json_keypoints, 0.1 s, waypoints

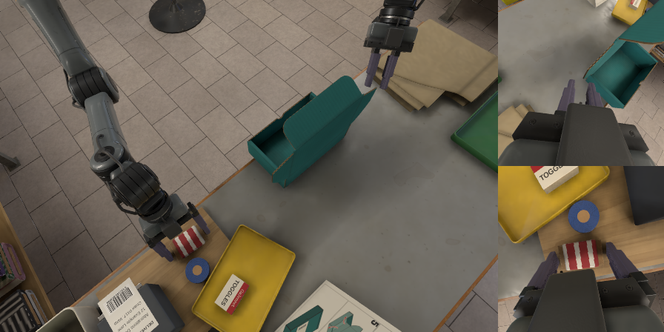R 714 -349 30, 44 -3 -90, -7 -100 0, 93. L 753 220 154, 40 -58 -71, -81 -59 3, 24. Base. Camera 929 -282 722, -35 22 -91, 65 76 -6
{"right": {"points": [662.1, -345.7, 137.9, 718.3, -292.9, 30.0, 710.7, -405.5, 30.0]}, "left": {"points": [705.1, 289.1, 239.1, 735.2, 206.4, 154.5, 771.0, 232.7, 153.2]}, "base": [0.0, 0.0, 0.000]}

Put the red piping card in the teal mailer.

{"right": {"points": [662.0, -345.2, 138.2, 718.6, -294.4, 30.4, 710.3, -403.9, 30.3]}, "left": {"points": [704.3, 289.7, 238.8, 734.7, 207.3, 154.2, 769.9, 233.1, 153.0]}, "base": [-0.3, 0.1, 0.000]}
